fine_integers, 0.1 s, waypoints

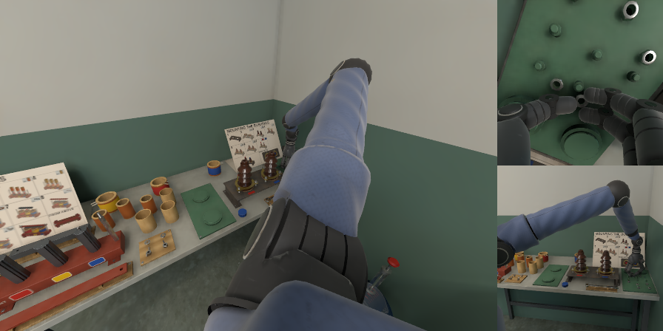R 209 -1104 6, 1 -1 -100, 17 99 0, 5, tips 0 -16 159, 15 14 161, -15 9 160. Base. Head -68 32. Camera 85 -94 641, 32 -78 -53, -93 -38 0
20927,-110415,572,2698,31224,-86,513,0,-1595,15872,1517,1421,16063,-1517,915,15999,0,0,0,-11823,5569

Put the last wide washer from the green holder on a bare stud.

21531,-106691,7479,4375,31038,0,0,0,-1270,15701,1517,985,15885,-1517,942,15935,2,2,-2,-11795,5575
